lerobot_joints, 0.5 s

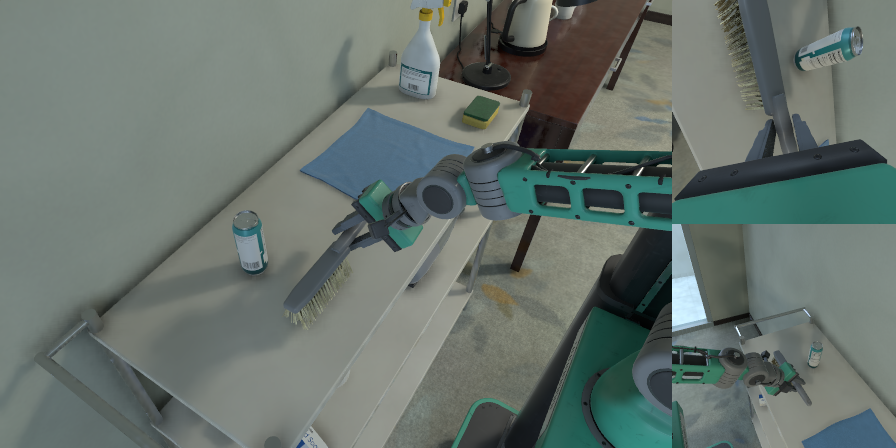R joints 98 -30 61 92 -6 17 83, 25 -529 78, 2 -65 -76, 4 -76 65, 30. Torso joints 560. Camera 556 -195 767, -57 -39 -72, -55 84 -1
{"j1.pos": 97.7, "j2.pos": -30.3, "j3.pos": 61.0, "j4.pos": 92.4, "j5.pos": -6.2, "j6.pos": 17.0, "j7.pos": 83.4, "grip.pos": 28, "t1.pos": 559.9}

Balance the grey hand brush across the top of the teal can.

{"j1.pos": 97.6, "j2.pos": -31.0, "j3.pos": 56.5, "j4.pos": 90.3, "j5.pos": -6.8, "j6.pos": 24.2, "j7.pos": 84.6, "grip.pos": 0, "t1.pos": 560.1}
